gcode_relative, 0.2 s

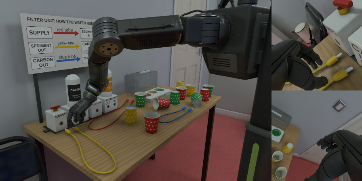R 380 -377 573, 0 0 -100, 100 0 0, 81, tips 13 -10 103, 18 89 104, 3 90 105, -11 90 102, -24 88 86. L 429 544 51, 11 6 -99, 21 -98 -3, 23, tips 12 -21 105, 20 -57 105, 5 -57 105, -8 -34 56, -18 -33 50. Base. Camera -362 755 418, 80 -53 -27, -55 -84 1

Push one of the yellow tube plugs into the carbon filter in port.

T2 G91 G1 X3.6 Y-1.8 Z-4.8 A0.0 B0.0 C-0.5 S23.6
